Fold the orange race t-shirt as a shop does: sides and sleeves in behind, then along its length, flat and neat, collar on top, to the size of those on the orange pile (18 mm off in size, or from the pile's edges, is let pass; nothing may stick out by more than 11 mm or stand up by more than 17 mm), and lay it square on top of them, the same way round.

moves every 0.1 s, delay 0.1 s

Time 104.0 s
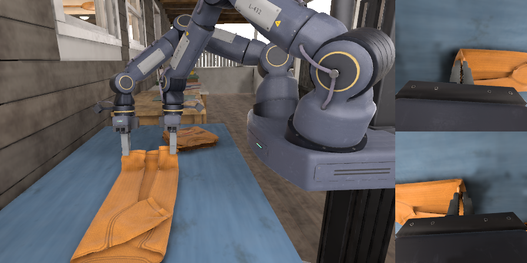C517 R438574437500599486497514599008e489473486 L477574438497599487503487401004e516455409

R502480480 L502481480502500500500
R502481480501500500500 L502481480502500501500
R502481480501500501500 L501481480502500501500
R502480480502500501500 L501480480
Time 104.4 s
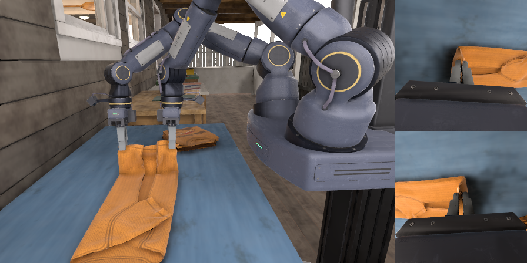C517 R438566429500599487497513599008e490469481 L477566430496599490503490401004e517447401

R502480480 L502481480502500500500
R502482481502500500500 L502481480502500500500
R502481480 L502481480502500501500
R502481480502500500500 L502481481502500501500
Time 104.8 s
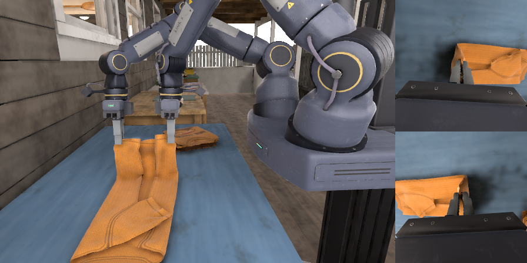C517 R438558421499600490497510599008e490466475 L477558422496600493503493400004e520440392

R502481481 L502482481
R502481480501500501500 L501481480502500500500
R502481481502500501500 L502481480502500500500
R502481480 L502480481502500500500
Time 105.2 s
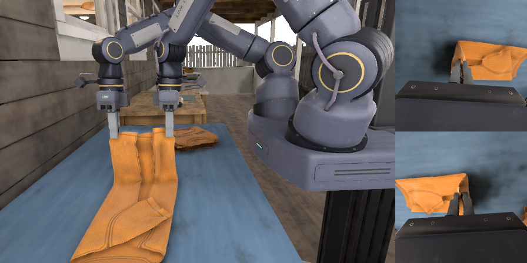C517 R438551413499600492497508600008e491463469 L477551414495600496503496400004e523434382

R502481480 L502481481502500501500
R502484481501500500500 L502484481
R502487481501500501500 L502487481501500501500
R502489481501500501500 L502489481501500500500
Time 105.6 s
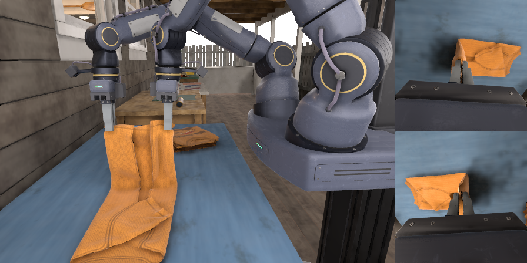C517 R439544405498600494497506600008e491462462 L477544406494600498503498400004e527430374

R502490484501500501500 L502490483502500501500
R501493490 L501494490
L501497496
hold
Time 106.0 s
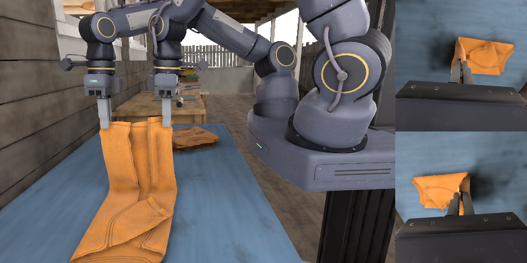C517 R439541399497600495497505600007e492462458 L477541400494600500503500400004e529429369

R501500501
hold
hold
R501499500
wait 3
R501504492500500501500 L501504492501500501500
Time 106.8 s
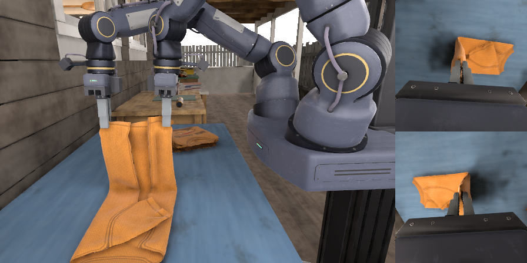C517 R439541399497600495497505600007e492462458 L477541400494600500503500400004e529429369

R502509483500500502500 L502509483502500501500
R502511477500500503500 L502511477502500501500
R502511478500500503500 L502511478502499501500
R502513480499500503500 L502513480502499502500
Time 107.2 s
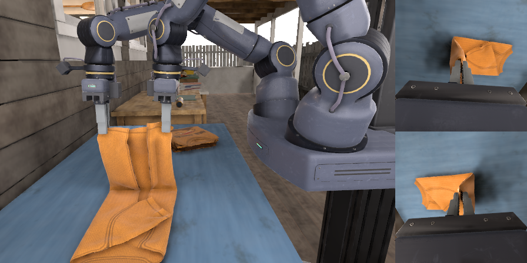C517 R439545392495600495497505600007e491465452 L477544394492600502503502400004e528429365

R502515483499500503500 L501515482502500502500
R502517483499500504500 L502517482502500502500
R501516483 L502517483502500501500
R502517482500500503500 L502517483502500501500
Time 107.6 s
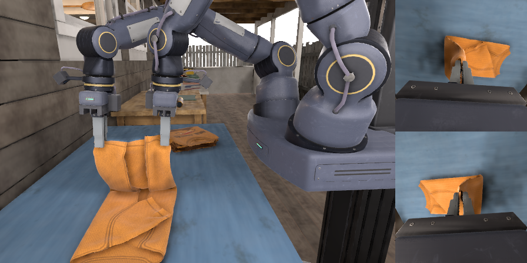C517 R439552384490599494497506600007e490468446 L477552385490599505503506400004e525431361

R501517482500500503500 L502517483502500501500
R502516483499500503500 L502517483502500502500
R502516484499501503500 L502516483502500502500
R502516483499500503500 L502516483502500502500
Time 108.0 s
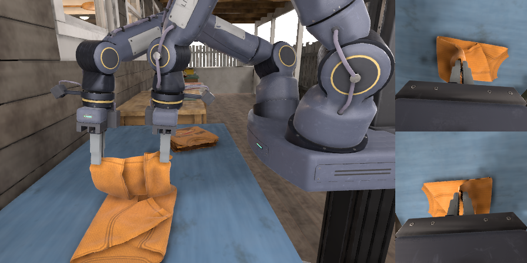C517 R439558378487599494497506600007e490473440 L478558379488599508503508400004e521434357

R501517483499500503500 L501517483502500502500
R502517483500500503500 L501517483502499501500
R502517483500500504500 L502517483502499501500
R502516483499500503500 L502516483502500502500
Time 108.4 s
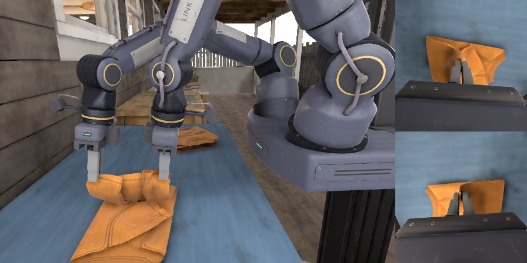C517 R439567369482598494497506600007e491478433 L478566371487598511503512401004e517438351

R502516483499500503500 L502517483502500502500
R501516484499501503500 L501516484502500502500
R502517483499500503500 L501516483502500501500
R501516484499500503500 L502516483502500501500
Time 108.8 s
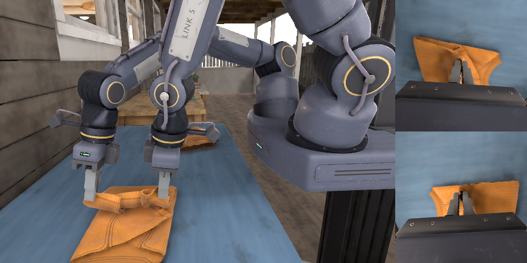C517 R439574362479597493497507600007e492485426 L478574363485598514503515401004e513443343

R502516483500500503500 L502516483502500502500
R502516484500500503500 L502516484502500502500
R502516485499500503500 L501516485502500502500
R501512488499500503500 L501512488502500501500
